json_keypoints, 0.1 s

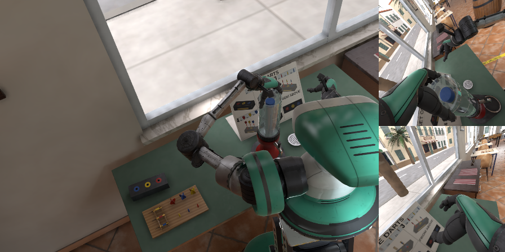R 553 -225 1128, 70 32 -64, 42 -91 0, 63, tips 15 8 124, 24 85 126, 7 86 125, -10 40 66, -22 39 59. L 463 23 1217, 0 -4 -100, -47 88 -3, 93, tips 15 7 124, 21 -103 125, 4 -99 126, -12 -97 122, -28 -97 106. Base. Camera -445 357 2325, 61 2 -79, -16 -97 -15
{"right": {"points": [469.5, -263.9, 1204.3, 535.7, -187.7, 1127.4, 570.6, -262.5, 1127.7], "thumb": [15.2, 8.0, 124.1], "index": [24.0, 85.4, 125.6], "middle": [6.7, 85.6, 125.0], "ring": [-9.8, 40.0, 66.0], "little": [-21.6, 38.9, 59.4]}, "left": {"points": [463.8, 26.9, 1336.5, 436.7, 72.7, 1215.0, 489.8, -27.3, 1218.3], "thumb": [14.8, 7.0, 124.4], "index": [20.8, -103.4, 124.9], "middle": [4.1, -99.1, 126.4], "ring": [-12.2, -96.9, 121.6], "little": [-27.5, -96.8, 105.7]}, "base": [0.0, 0.0, 0.000]}

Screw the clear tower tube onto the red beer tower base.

{"right": {"points": [470.4, -263.6, 1204.0, 536.6, -187.4, 1127.1, 571.6, -262.3, 1127.3], "thumb": [15.2, 8.1, 124.2], "middle": [6.6, 85.7, 125.1], "ring": [-9.9, 40.4, 65.6], "little": [-21.0, 39.7, 58.6]}, "left": {"points": [468.5, 26.6, 1331.3, 464.7, 72.2, 1209.9, 465.1, -26.0, 1212.8], "thumb": [14.4, -36.9, 125.4], "index": [18.7, -73.3, 128.9], "middle": [4.9, -78.2, 124.5], "ring": [-12.2, -97.2, 121.6], "little": [-27.5, -97.4, 105.9]}}
